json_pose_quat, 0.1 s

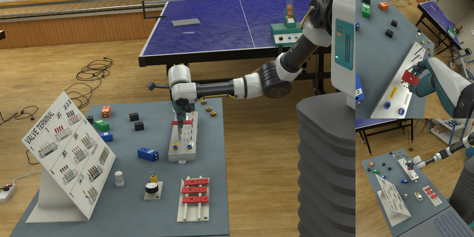R 368 -623 106, 1 0 -100, -25 -97 0, 27, tips 15 27 124, 24 69 125, 6 69 126, -10 43 56, -22 42 50. Base. Camera 660 1091 795, -15 -92 -36, -98 19 -9
{"arm": {"position": [0.368, -0.623, 0.106], "rotation": [0.001, -0.992, 0.127, -0.006], "gripper": 0.027, "thumb": [0.015, 0.027, 0.124], "index": [0.024, 0.069, 0.125], "middle": [0.006, 0.069, 0.126], "ring": [-0.010, 0.043, 0.056], "little": [-0.022, 0.042, 0.050]}, "base": [0.000, 0.000, 0.000]}

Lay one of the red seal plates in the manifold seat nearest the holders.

{"arm": {"gripper": 0.012, "thumb": [0.017, 0.043, 0.120], "index": [0.023, 0.061, 0.123], "middle": [0.006, 0.060, 0.122]}}
